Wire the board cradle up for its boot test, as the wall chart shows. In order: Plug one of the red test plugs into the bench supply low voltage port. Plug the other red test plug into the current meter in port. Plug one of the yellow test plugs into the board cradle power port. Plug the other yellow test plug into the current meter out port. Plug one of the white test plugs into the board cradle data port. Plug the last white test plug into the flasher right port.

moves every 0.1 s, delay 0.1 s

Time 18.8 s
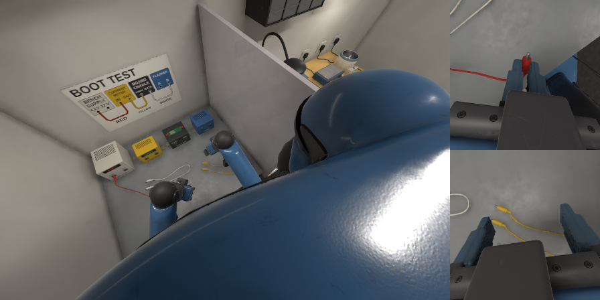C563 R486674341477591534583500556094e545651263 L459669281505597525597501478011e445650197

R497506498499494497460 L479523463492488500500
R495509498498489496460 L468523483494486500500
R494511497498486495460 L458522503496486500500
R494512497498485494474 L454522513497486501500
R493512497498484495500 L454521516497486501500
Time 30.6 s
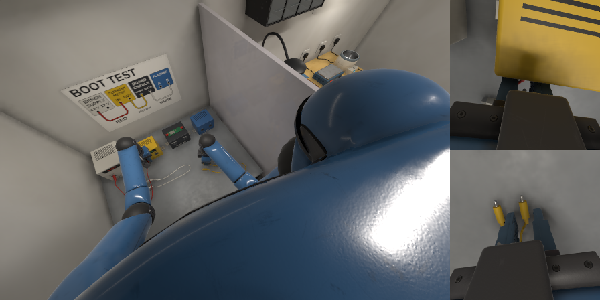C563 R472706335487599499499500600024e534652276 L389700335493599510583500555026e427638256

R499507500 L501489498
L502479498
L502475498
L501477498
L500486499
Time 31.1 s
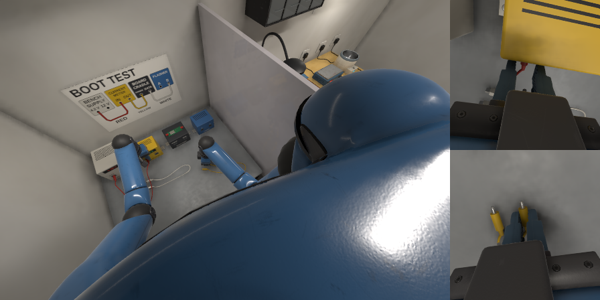C563 R471709335487599500499500600011e533652277 L390691334493599510583500555026e428639255

R500502500 L500496500
L500500500
hold
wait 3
R499491500500501500500 L505499495500496500509
R497480502500504500500 L512498489500491500500
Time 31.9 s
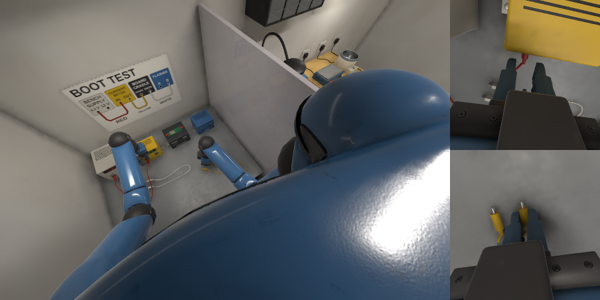C563 R471709335488599499499500600011e533652277 L390689333493599510583500556026e428640254

R489475505500510499500 L519497483500487500500
R480477508500515499500 L524497479500484500500
R476484510500517499500 L525499477500482500500
R475492511500517500500 L525500476501481500500
R475496510500517500500 L525500477501482500500
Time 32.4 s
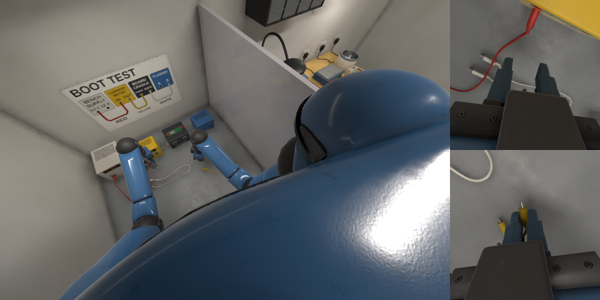C563 R462698339489599503523500597011e525650284 L402688322490599508563500577035e437646243

R475497510500518500500 L525500477500482500500
R475498510500518500500 L525500477500482501500
R476499510500518501500 L526501476500482501500
R475500510501518501500 L526501476501482500500
R475500510501518500500 L525501477501482500500
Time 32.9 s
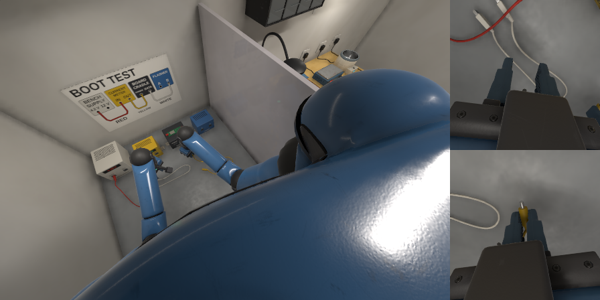C563 R448697345490599506555500583011e514647291 L416688309486599505533499595035e444650229

R475500510500517500500 L525501477501482500500
R476501511500517501500 L524502477501482500500
R476502512501517501500 L520503481500486500500
R476503513501516501500 L515503487500490500500
R479505515500510501500 L508502493500494500500
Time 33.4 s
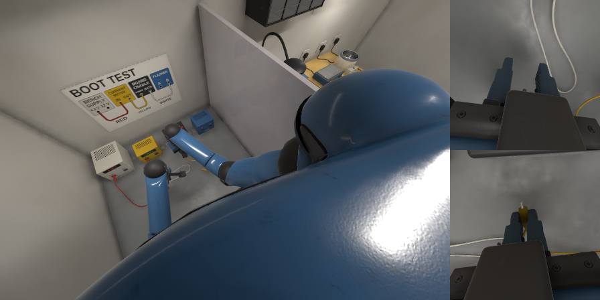C563 R434698351493599510580500560011e502640299 L429689298484599503502498600035e447652219

R486506515500504500500
R493503510
hold
hold
hold
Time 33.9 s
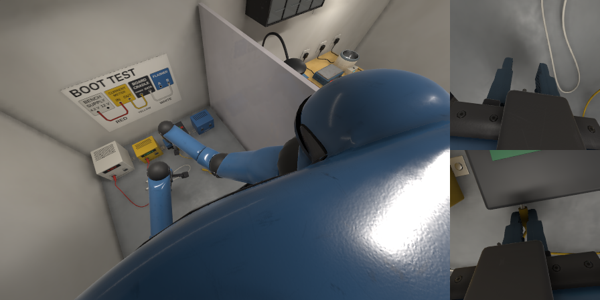C563 R429700356493599510584500555011e497637302 L430689296484599502499498600035e447652218

hold
hold
R498500503
R495500507
R494500508
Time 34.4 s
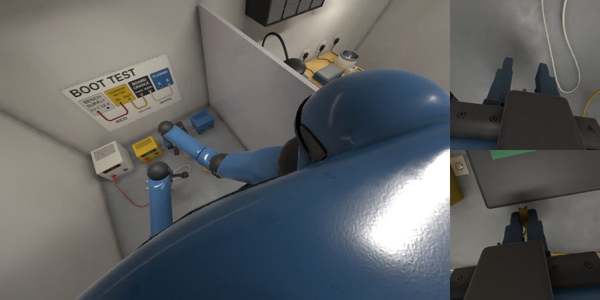C563 R429700357493599511583500555011e497636303 L430689296484599502499498600035e447652218

R495500508
R494501509
R493501511
hold
R495501507
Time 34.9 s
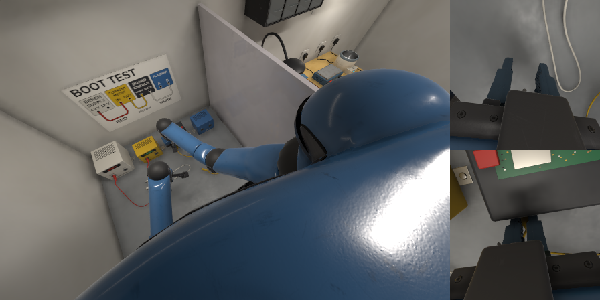C563 R426700361494599510583500555011e492632308 L430689297484599502499497600035e446652219

hold
hold
R499501502
R501501499
R501501498
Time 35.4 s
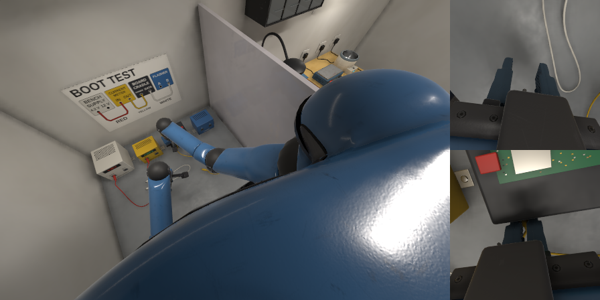C563 R427700360493599510584500555011e494634305 L430689296484599502499498600035e447652218

hold
hold
R501501499500500500515
hold
hold
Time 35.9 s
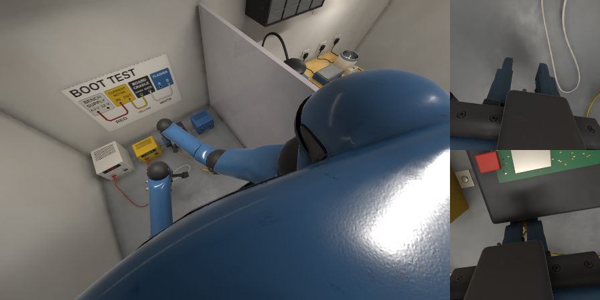C563 R427700360493599511584500555013e494634305 L430689296484599502499498600035e447652218

hold
R500497499
R501488498
R503479499500500500509 L501499501
R514473502501500501500 L509498506501502500500
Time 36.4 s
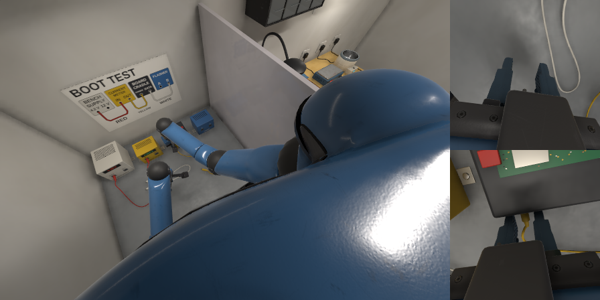C563 R428695359493599511584500555035e496635304 L430689297484599502499498600035e447652218

R527473507502500502500 L519497512502503500500
R538483512503500502500 L530497519501505500500
R546492516504500503500 L538497524500507499500
R549497518505500503500 L541498527499507499500
R548497518505500502500 L541500527498507499500
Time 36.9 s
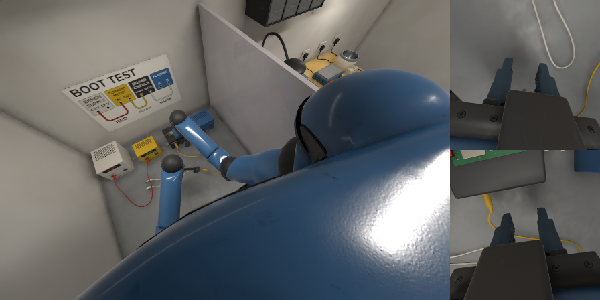C563 R448687366488598517583501555035e511644299 L447688307485599504509497600035e449651228

R547497518504500502500 L541501527498507498500
R547496518504500503500 L541503526499507498500
R548496517505500503500 L540509525499507499500
R548496517505501503500 L536515523499506499500
R547496517505501503500 L527517517500505499500
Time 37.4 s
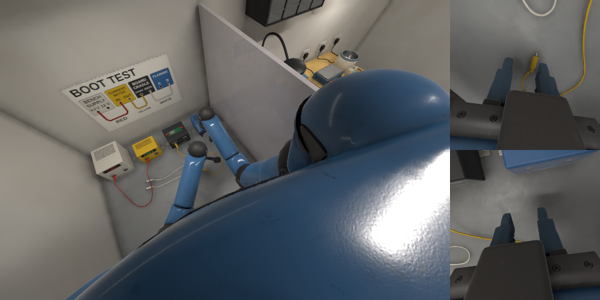C563 R475685375482595526584501555035e525649293 L469692321487599503522500598035e456646244

R545496517504500502500 L517516511500503499500
R536497513504500501500 L508510505
R525498509503500501500 L502503501
R513499504
R504499502
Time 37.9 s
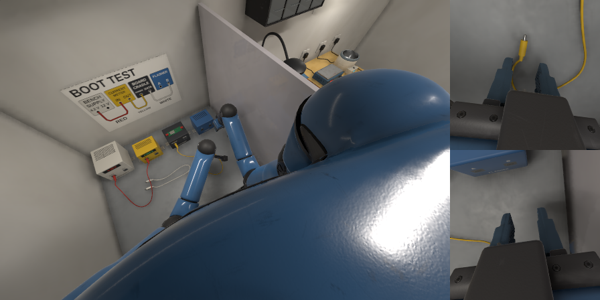C563 R493683382479593531583500555035e531650291 L474696324488599503524500597035e458645246

hold
hold
L497508500500500500489
L495516499
L495521498
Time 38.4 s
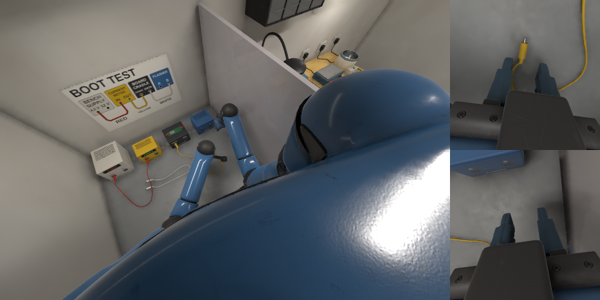C563 R493683382479593531583500555035e531650291 L473700324488599503524500597035e457645246

L495522498
L495520499
L497515500
L499508500
hold
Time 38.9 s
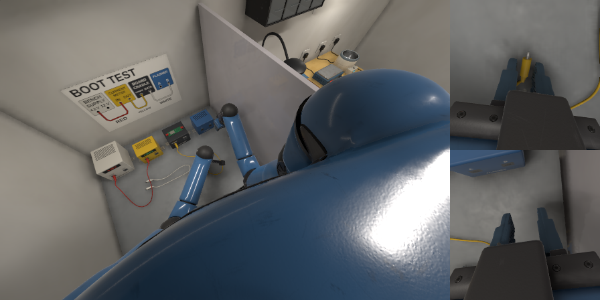C563 R493683382479593531583500555035e531650291 L471709324488599503524500597023e457645245

hold
L500500500500500499477
hold
L500500500500500500500
hold
hold
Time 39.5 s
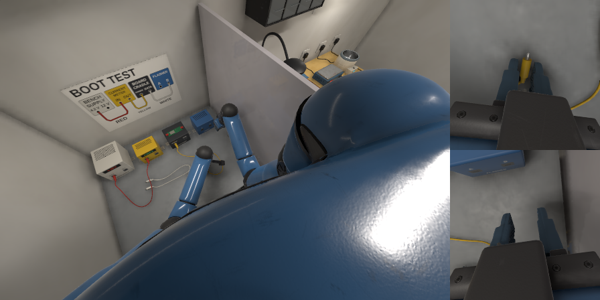C563 R493683382479593531583500555035e531650291 L471709324489599503524500597012e456645245

hold
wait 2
L500490500
L499478500500501500500
L490467502500504500500
L479463503500507500500
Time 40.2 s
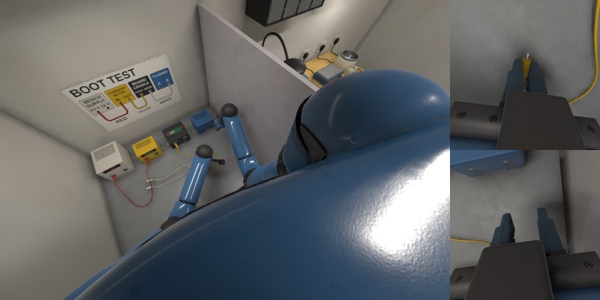C563 R493683382479593531583500555035e531650291 L470703324489599503526500597011e456646245

L467470505499511500500
L458480507499514500500
L453490509500515500500
L451497509500516500500
L451499508500516501500
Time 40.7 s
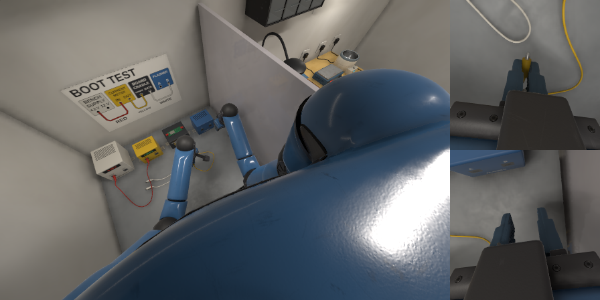C563 R493683382479593531583500555035e531650291 L449691328491599505548500588011e449646246

L452499508500516501500
L452499508500516500500
L452501508500516500500
L451503508501516501500
L453507508501515501500
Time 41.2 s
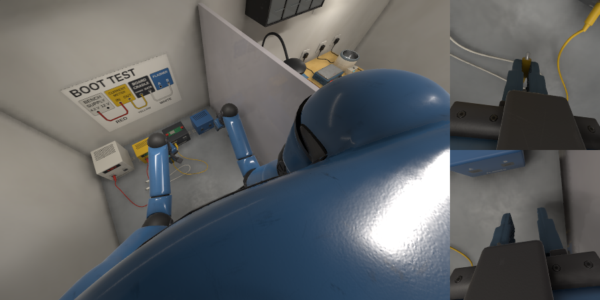C563 R493683382479593531583500555035e531650291 L422691333493599508573500568011e440643250

L461513510500512501500
L470517511500509501500
L481516512
L489513511
L496507507
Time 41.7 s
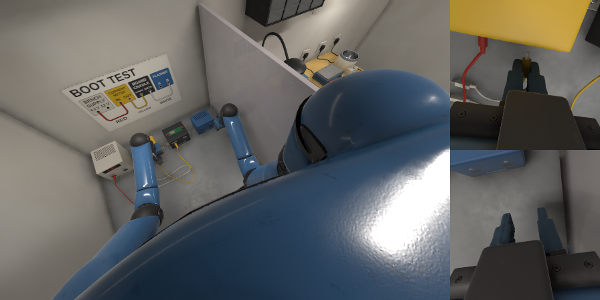C563 R493683382479593531583500555035e531650291 L404699339494599509583500555011e433639258

L500502502500501500500
L501500500
hold
L500499500
L498499503
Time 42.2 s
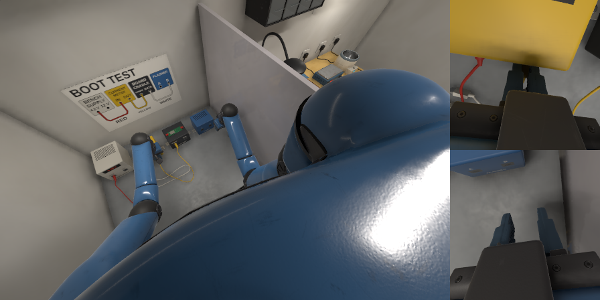C563 R493683382479593531583500555035e531650291 L404700340494599510584500554011e433638258

L496500506
L495500508
L495499508
L494500509
L493500511
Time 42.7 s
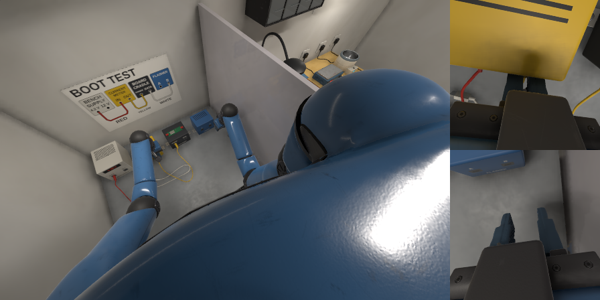C563 R493683382479593531583500555035e531650291 L402700343494599508584500554011e430635263

L493500510502499501500
hold
hold
L496500506
L498500503
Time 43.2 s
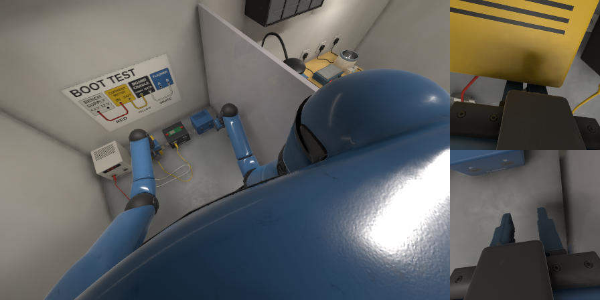C563 R492683382479593531583500555035e530650292 L401700344494600508583500555011e430634264

L500500499
L501500499
hold
hold
L500500499500500500515
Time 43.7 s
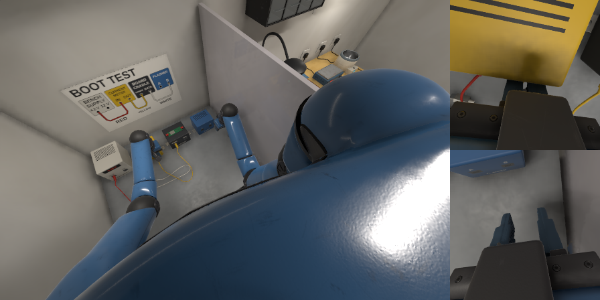C563 R493683382479593531583500555035e531650291 L402700343494599510583500555011e431636262

hold
hold
hold
L501497500
L501488499
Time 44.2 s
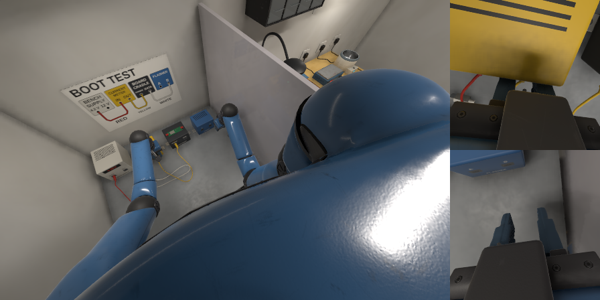C563 R493683382479593531583500555035e531650291 L402700343494599510583500555026e431636262

L501478497500499500509
L500474492500494499500
L499476487500488499500
L498485485500485499500
L496494484499483498500
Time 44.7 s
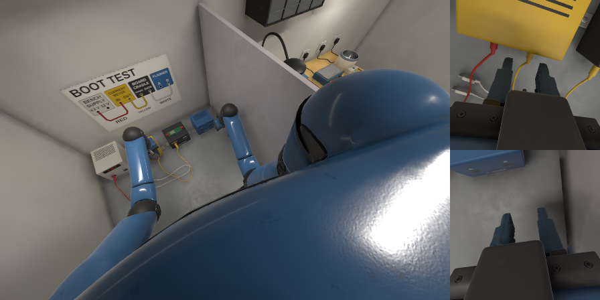C563 R493683382479593531583500555035e531650291 L401688338493599509574499567035e432639258

L496498484499482498500
L496499485500482498500
L495499485500483498500
L496500485499483498500
L496500485499482499500
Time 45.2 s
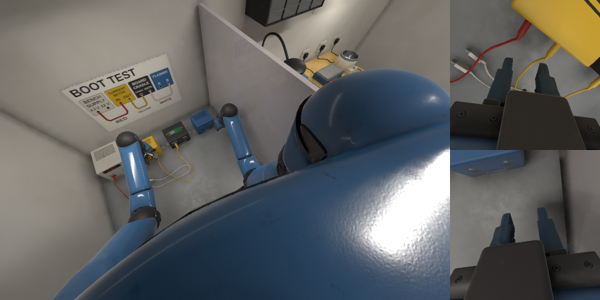C563 R493683382479593531583500555035e531650291 L399688329495600506547497588035e432641252

L496500485499482499500
L496500485499483499500
L496500485500483499500
L496500485500482499500
L496500484499482499500
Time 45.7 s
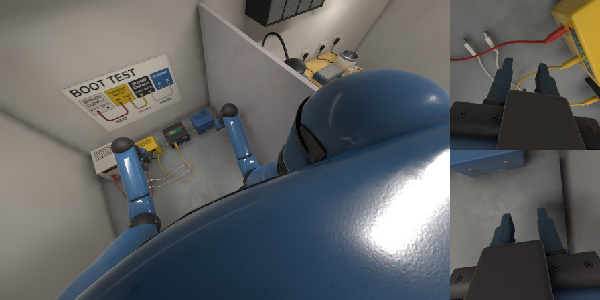C563 R493683382479593531583500555035e531650291 L397688321495600504514497599035e432644247

L496502485499483499500
L496505485499483499500
L496507485499483499500
L496510485499483500500
L496512485499483500500
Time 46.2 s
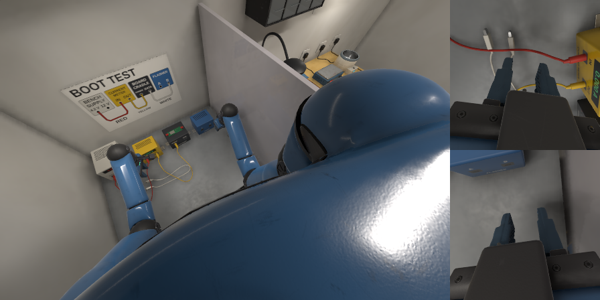C563 R493683382479593531583500555035e531650291 L394691313496600500480499598035e433646242

L496513485500483500500
L496511488500486500500
L498508492499490500500
L499504496
L500501498500499500500
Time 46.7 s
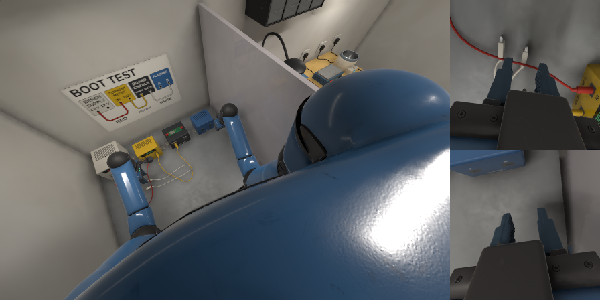C563 R493683382479593531583500555035e531650291 L393696307496600498459500591035e433647239

hold
L500500500
L498501500500500500484
L492508497500501500500
L487515495500502500500
